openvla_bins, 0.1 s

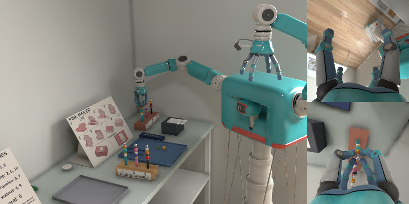R -80 17 2282, 5 95 31, -50 -25 83, 18, tips 0 -15 123, 16 0 123, 0 16 123, -15 0 123. L 390 -101 1263, 3 95 31, -75 -18 64, 126, tips 0 73 123, 73 0 123, 0 -73 123, -73 0 123. Base. Camera 1713, -4 -95 -31

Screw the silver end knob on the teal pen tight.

128 128 128 126 88 114 35 128 128 128 128 128 128 128 128 128 128 128 128 128 128 128 128 128 128 255 128 128 128 128 128 128 128 128 128 128 128 128 128 128 128
